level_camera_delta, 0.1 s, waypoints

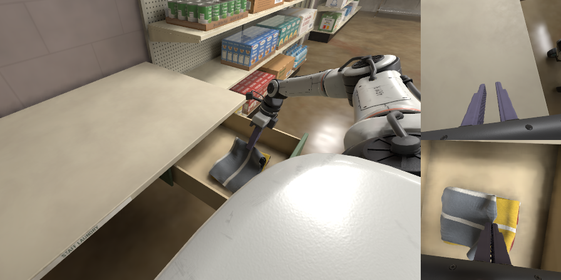R 164 578 606, -24 97 -4, 59 18 79, 3. L -545 394 158, 19 91 36, 80 7 -59, 22. Base. Head -52 42. Camera 1332, 0 67 74, 100 0 0

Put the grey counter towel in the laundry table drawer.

R505510505503500498497 L500501501501500501500 B500500500 E501500
